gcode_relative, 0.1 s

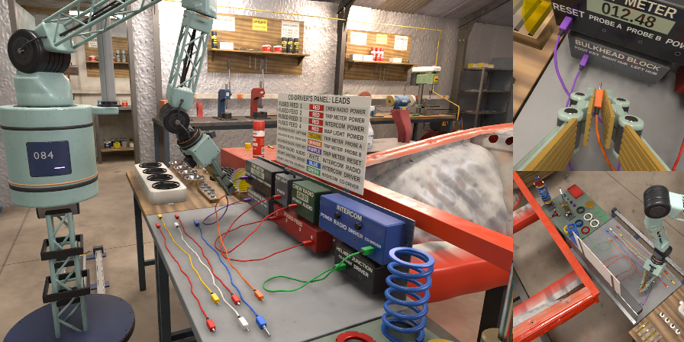R 310 579 118, -15 60 -79, 98 22 -2, 11. Camera 1513 123 483, -88 42 -23, 42 91 1

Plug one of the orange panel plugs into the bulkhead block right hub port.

G91 G1 X0.0 Y12.2 Z-10.6 A0.0 B0.0 C-3.0 S0.1
